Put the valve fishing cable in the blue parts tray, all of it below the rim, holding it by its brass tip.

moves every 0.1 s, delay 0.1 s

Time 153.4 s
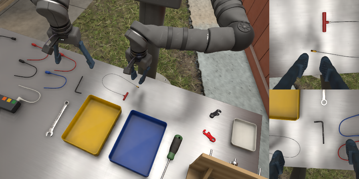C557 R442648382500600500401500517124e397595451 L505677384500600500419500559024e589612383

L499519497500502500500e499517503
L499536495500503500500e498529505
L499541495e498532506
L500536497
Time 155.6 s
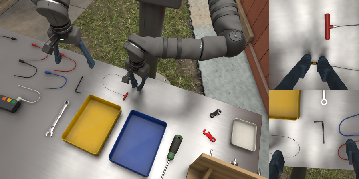C557 R442648382500600500401500517124e397595451 L505691382504600496421506561013e585621384

L501505500483500478500
L502504500483500478500
L502504499482500478500
L502504499483500479500e442484511
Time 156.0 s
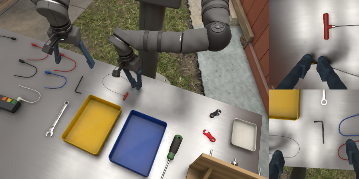C557 R442648382500600500401500517124e397594451 L504690383526594480426533558012e568612383

L503505499488500485500
hold
hold
hold
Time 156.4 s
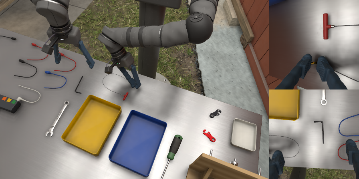C557 R442648382500600500401500517124e397594451 L504689383542584467433554552011e553607386

hold
L500500499500500500500
hold
hold
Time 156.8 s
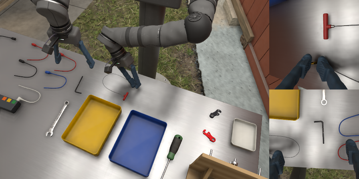C557 R442648382500600500401500517124e397594451 L504689383543584466434554552012e553607386

L500501500
hold
L500501500500500500515
hold
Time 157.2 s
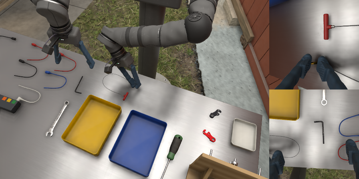C557 R442648382500600500401500517124e397595451 L504689383543584466434554552012e553606386

hold
hold
hold
hold
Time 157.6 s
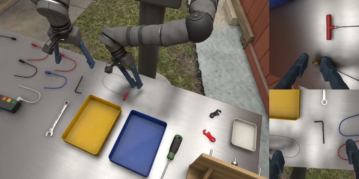C557 R443648382500600500401500517124e397595451 L505688382543584466434555552024e553606386

hold
L498504503503500504500
L498503503507499509500
L499501503511499514500
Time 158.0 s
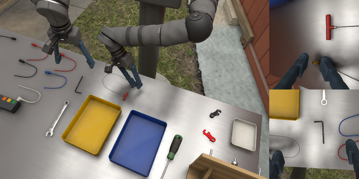C557 R442648382500600500401500517124e397595451 L504688382542585467434553552025e555606385

L500500502513499516500
L501498501513500517500
L501496500513500517500e549520496
L501494500513500517500e547521498
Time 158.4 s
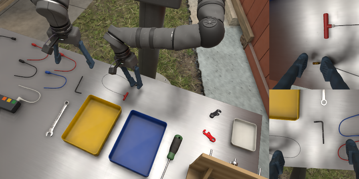C557 R442648382500600500401500517124e397595451 L504688383529593477427537557027e565610383

L500494499513500517500
L501494499513500517500
L501495500513500516500
L501499500510499513500
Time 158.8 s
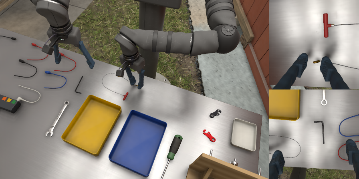C557 R442648382500600500401500517124e397595451 L504686383511599491422515561027e580616383

L500506500506500508500
L500509500503515504500
L500508500501537501500
L500504499500556500500e501518505
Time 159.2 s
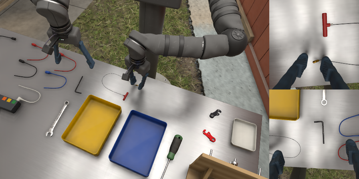C557 R442648382500600500401500517124e397595451 L504687383500600500423500564027e588621384

L500502499500566500500e500520505
L500501500500570500500e499520506
L500500500500572500489e499519506
L500500500500573500500e498519506
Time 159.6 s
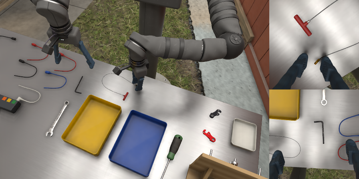C557 R442648382500600500401500517124e397595451 L504688383500600500476500597027e588627386

L500500500500572500500e498518506
L500500500500557500500e498514505
L500500500499535500500
hold
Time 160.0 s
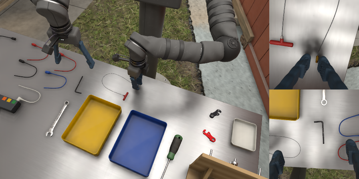C557 R442648382500600500401500517124e397594451 L504688383500600500549500587016e587632388

hold
L500500500500502500500
hold
hold
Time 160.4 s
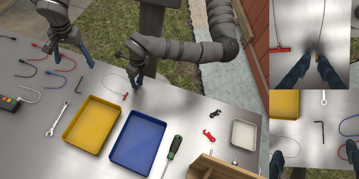C557 R442648382500600500401500517124e397594451 L504688383500600500561500579016e587633388

hold
L499505504500496500500
L498509506500493500500
L498512507500493500500
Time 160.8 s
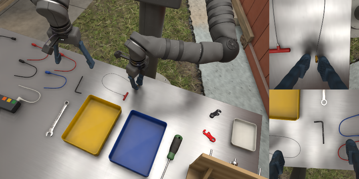C557 R442648382500600500401500517124e397594451 L504688383500600500560500580016e587633388

L499510504
L500507502
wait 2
L500504500500499500492
L500504500500499500492
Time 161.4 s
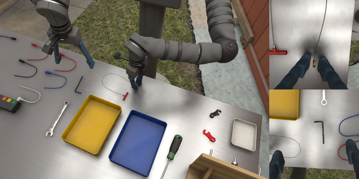C557 R442648382500600500401500517124e397594451 L504691385500600500556500583016e587635388

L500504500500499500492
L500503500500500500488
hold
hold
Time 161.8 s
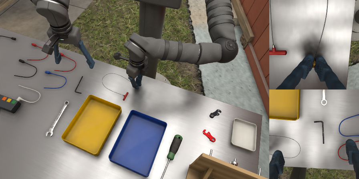C557 R442648382500600500401500517124e397594451 L504691385500600500556500583003e587635388

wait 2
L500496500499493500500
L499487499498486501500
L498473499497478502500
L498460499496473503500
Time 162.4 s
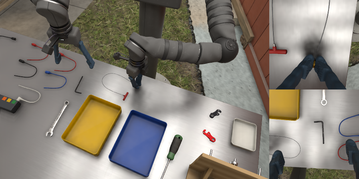C557 R442648382500600500401500517124e397594451 L504690385500600499551501586003e587634388

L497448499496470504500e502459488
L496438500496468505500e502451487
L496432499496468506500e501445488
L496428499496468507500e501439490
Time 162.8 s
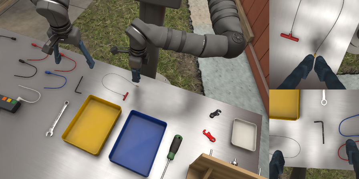C557 R442648382500600500401500517124e397594451 L503676384497600494522507597000e588622384

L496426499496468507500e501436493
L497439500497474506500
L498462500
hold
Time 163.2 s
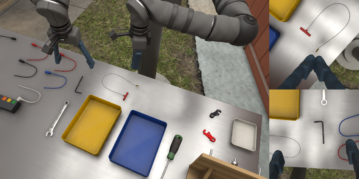C557 R442648382500600500401500517124e397594451 L502653384492599487488512599000e588603382

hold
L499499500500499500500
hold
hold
